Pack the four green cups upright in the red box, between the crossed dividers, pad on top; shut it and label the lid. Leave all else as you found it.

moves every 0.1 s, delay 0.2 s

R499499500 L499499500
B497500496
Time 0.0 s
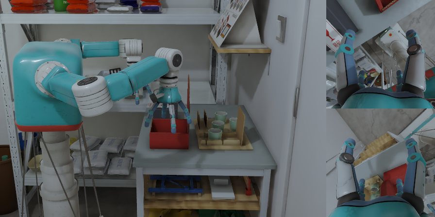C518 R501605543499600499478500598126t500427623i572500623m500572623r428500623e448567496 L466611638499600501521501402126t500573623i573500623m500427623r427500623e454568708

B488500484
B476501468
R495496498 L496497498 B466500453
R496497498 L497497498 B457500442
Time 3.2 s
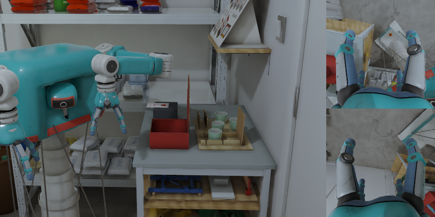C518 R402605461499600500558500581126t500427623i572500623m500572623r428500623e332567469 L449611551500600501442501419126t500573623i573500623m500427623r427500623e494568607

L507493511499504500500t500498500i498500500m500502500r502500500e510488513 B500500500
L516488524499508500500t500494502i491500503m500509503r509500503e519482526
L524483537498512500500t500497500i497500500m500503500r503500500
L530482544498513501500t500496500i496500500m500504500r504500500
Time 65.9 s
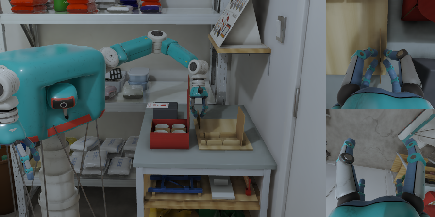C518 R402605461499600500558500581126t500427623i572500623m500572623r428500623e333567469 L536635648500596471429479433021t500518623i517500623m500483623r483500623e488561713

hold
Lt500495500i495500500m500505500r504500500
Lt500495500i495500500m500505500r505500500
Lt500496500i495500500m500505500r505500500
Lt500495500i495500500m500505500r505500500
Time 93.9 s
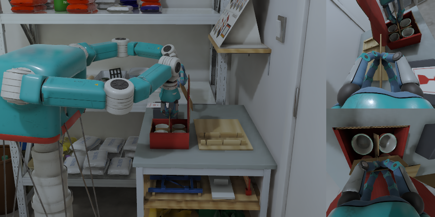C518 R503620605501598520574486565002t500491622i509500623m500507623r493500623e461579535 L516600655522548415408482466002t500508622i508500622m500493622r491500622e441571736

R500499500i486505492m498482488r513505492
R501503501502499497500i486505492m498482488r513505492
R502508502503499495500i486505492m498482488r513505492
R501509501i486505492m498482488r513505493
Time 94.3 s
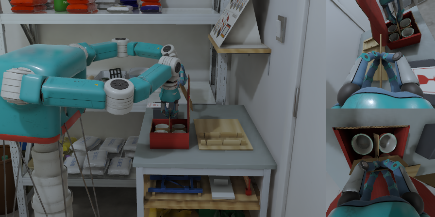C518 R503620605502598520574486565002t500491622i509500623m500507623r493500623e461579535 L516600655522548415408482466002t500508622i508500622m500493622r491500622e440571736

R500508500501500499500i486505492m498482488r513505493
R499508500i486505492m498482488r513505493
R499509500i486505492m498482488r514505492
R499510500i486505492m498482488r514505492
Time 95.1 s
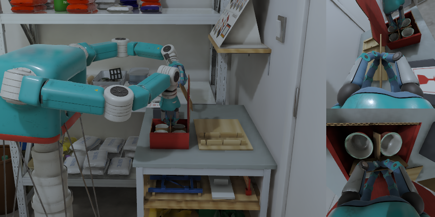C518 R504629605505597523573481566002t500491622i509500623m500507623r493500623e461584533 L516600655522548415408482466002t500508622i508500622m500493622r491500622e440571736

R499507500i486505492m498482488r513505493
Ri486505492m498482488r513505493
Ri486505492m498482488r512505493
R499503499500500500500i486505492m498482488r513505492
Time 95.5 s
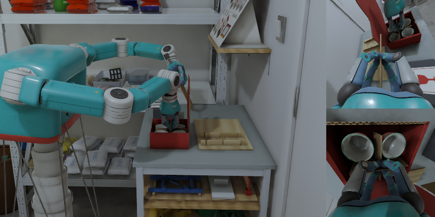C518 R504632605506597523573480566002t500491622i509500623m500507623r493500623e460586533 L515600655522548415408482466002t500508622i508500622m500493622r491500622e441571736

Ri486505492m498482488r513505492
Ri486505492m498482489r513505493
Rt500508495i489503494m498486492r509503495
Rt500503498i496501498m499495497r503501498
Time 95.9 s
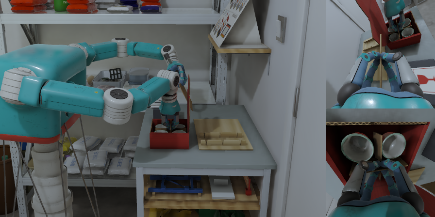C518 R504632605506597523573480566002t500491622i509500623m500507623r493500623e460586533 L515600655522548415408482466002t500508622i508500622m500493622r491500622e441571736

Rt500499500i501500500m500501500r499500500
Rt500498500i502500500m500502500r498500500
Rt500497500i503500500m500503500r497500500
Rt500496500i504500500m500504500r496500500
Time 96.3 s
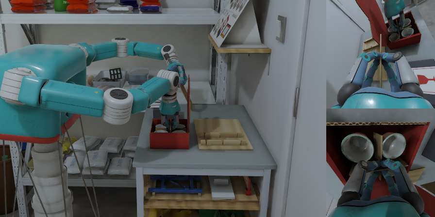C518 R504632605506597523573480566005t500490622i510500624m500508623r491500623e460586533 L515600655522548415408482466002t500508622i508500622m500493622r491500622e441571736

Rt500494501i506500500m500508501r493500500
Rm500509501
Rt500498500i503500499m500510502r496500500
Ri501500500m500504501
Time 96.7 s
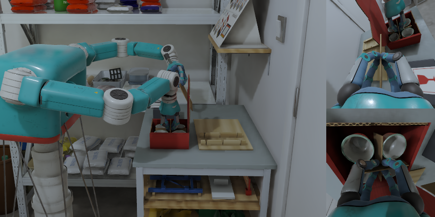C518 R504633605506597523573480566013t500485623i514500623m500511622r487500623e460586533 L516600655522548415408482466002t500508622i508500622m500493622r491500622e441571736

Rt500501500m500500501
Rr499500501
Ri499500500m500498500
hold
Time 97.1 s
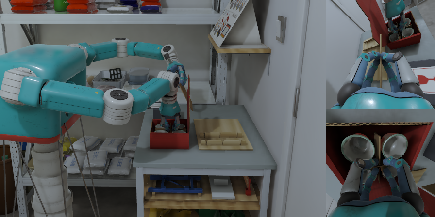C518 R504633605505597523573480566020t500484623i516500623m500517623r485500623e460586533 L516600655522548415408482466002t500508622i508500622m500493622r491500622e441571736

hold
R499486500
R499473500502500500500
R498470499510501502500
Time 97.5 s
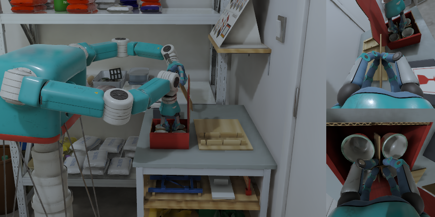C518 R504633605505597523573480566018t500484623i516500623m500516623r485500623e460586533 L516600655522548415408482466002t500508622i508500622m500493622r491500622e441571736

R497474498519503504500i501500500e497511478
R497478496526505507500
R496480495530506508500
R496481494531508509500
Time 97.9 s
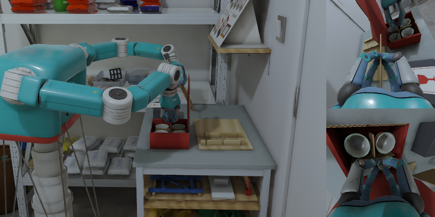C518 R503621605502591541576472559018t500484623i516500623m500516623r484500623e459588525 L516600655522548415408482466002t500508622i508500622m500493622r491500622e441571736

R496480493530509510500t500499500r499500500
R496480493529510512500
R496481493528511514500 Lt500491495i482500488m499518488r517500490
R496481492526512516500
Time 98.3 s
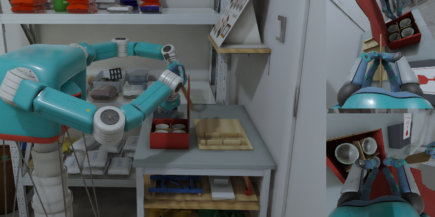C518 R502612603498564577587463533019t500484623i516500623m500516623r484500623e452602513 L516600655522548415408482466002t500508622i508500622m500493622r491500622e441571736

R497481491525512517500m500501500 L497499499
R498482492524511519500 L488503498503505498500
R499483492523510521500 L478507495505510496500
R499483493522510523500 L469505483504513493500
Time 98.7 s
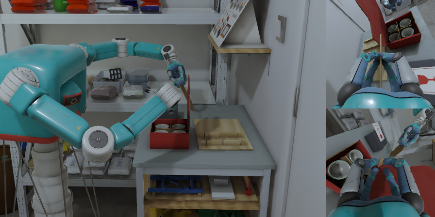C518 R501605601501535594597476508019t500483623i516500623m500516623r483500623e446611510 L515600655522548415408482466002t500508622i508500622m500493622r491500622e440571736

R500484493522509524500t500499500i501500500r499500500e482525506 L464502468501514491500
R500484492522507524500 L468499457497510492500
R501485493521506525500 L474497451494505494500
R502485493520505525500 L480497448493499496500e514504490
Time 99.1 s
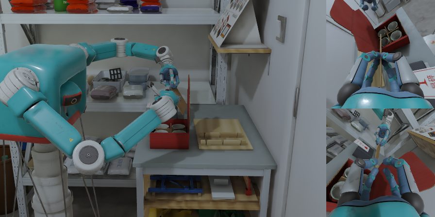C518 R501597597510504599599510490020t500483623i517500623m500517623r483500623e439622510 L503603647511551414402492482002t500508622i508500622m500493622r491500622e439572737

R502485493520504524500m500501500 L484498448492494498500e518497486
R502488494517502520500 L488500458491492500500e515498488
R501491496513501515500 L490502468491492502500
R501492497510501513500 L492504474491492502500
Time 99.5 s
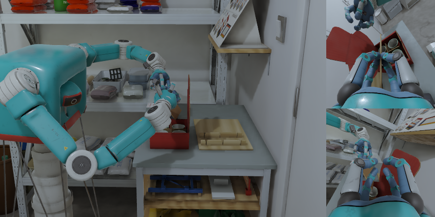C518 R503591594521480596587549491021t500482623i517500623m500517623r483500623e433629513 L495603625514541410402497483002t500508622i508500622m500493622r491500622e445573733

R501493496510500513500 L492504474491493501500
R501493497509500511500 L492505479493496498500
R501494497508500509500 L494506489497497494500e515463478
R500494498507500509500 L495508495499496492500e513469479
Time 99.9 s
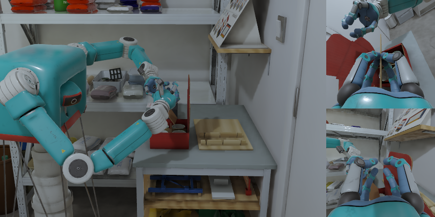C518 R504587592528468591572569502022t500482623i517500623m500518623r483500623e430632514 L491604611525528407404492472002t500508622i508500622m500493622r491500622e454565724

R500494497508500509500 L495508494500496491500e511484483
R501494498508499509500 L495510493501496492500e511496484
R502493497510499512500i501500500 L495511494503496489500e511495484
R503490495515499518500 L495513496509496483500
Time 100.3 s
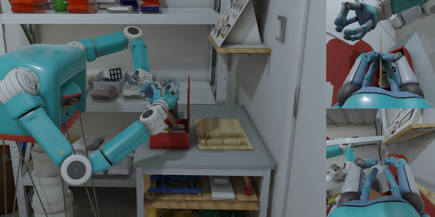C518 R505585591533462587562578510022t500482623i517500623m500518623r483500623e428634515 L489608608532524408405503468002t500508622i508500622m500493622r491500622e459557717

R504489493520497523500 L495513498512496481500
R506487492522496525500 L496510500511497485500
R507487492522496525500t500499500r499500500 L497506501508499490500
R507487492521496524500 L498502500
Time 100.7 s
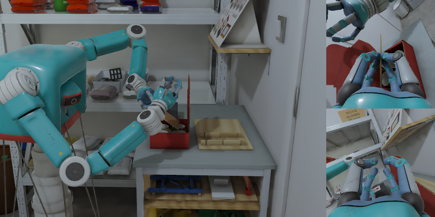C518 R507581588542453578537587532022t500482623i518500623m500518623r483500623e426635516 L487614606543526413411529465002t500508622i508500622m500493622r491500622e464552707

R508488492521496524500
R509488492521495525500
R510489492521495525500i501500500m500501500
R512490491521495525500
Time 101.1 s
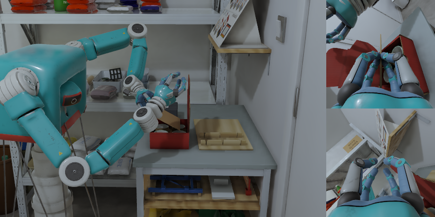C518 R511576584556449565503580560023t500482623i518500623m500518623r482500623e428633512 L487615607545528415413536466002t500508622i508500622m500493622r491500622e464551706

R513490491520496526500
R514491492519496527500
R516493492517497528500t500499500r499500500
R517496493514499529500
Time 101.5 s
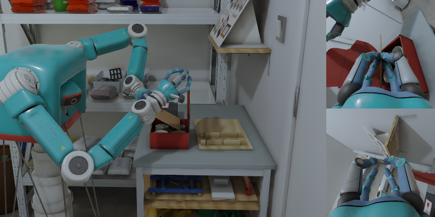C518 R517572580571456555471553580024t500482623i519500623m500519623r482500623e434623502 L487615607545528415413536466002t500508622i508500622m500493622r491500622e464551706

R518498493511500531500
R517501494508501532500
R516503495504502533500m500501500
R514506495499503533500e518445492
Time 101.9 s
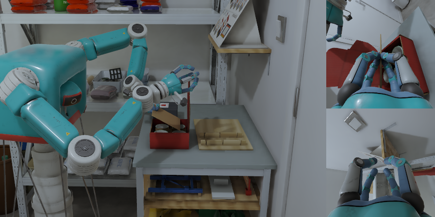C518 R525572577585481549454519587025t500481623i519500623m500519623r481500623e443604494 L487615606545528415413536466002t500508622i508500622m500493622r491500622e464551706

R511507494494504533500e515446496 Lt500490494m499517489r517500489
R507509494490503532500e515447504
R504509495488502531500e512450507
R500510496486500530500e512456514
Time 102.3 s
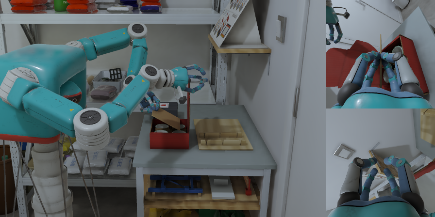C518 R531576575587519545454501589025t500481623i519500623m500519623r481500623e448587492 L487615606545528415413536466002t500508622i508500622m500493622r491500622e464551706

R496510497484497529500e512464520
R493511499483493529500
R490512500484491528500
R488514503485489528500
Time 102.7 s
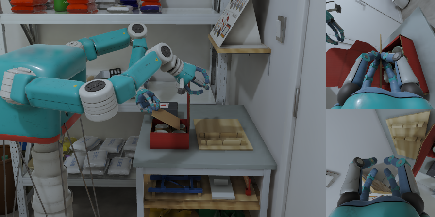C518 R531583572566568534453501588026t500481623i519500623m500520623r481500624e454565500 L487615606545528415413536466002t500508622i508500622m500493622r491500622e464551706

R487514505487487527500
R486515508489486527500
R486514509491487524500
R488511508494490519500
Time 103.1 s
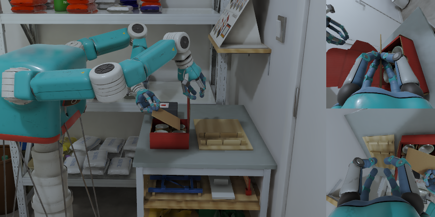C518 R526590573527593524439497579026t500481623i519500623m500520623r481500624e459559517 L487615607545528415413536466002t500508622i508500622m500493622r491500622e464551706

R492507505496494512500
R496503502498497505500
hold
hold
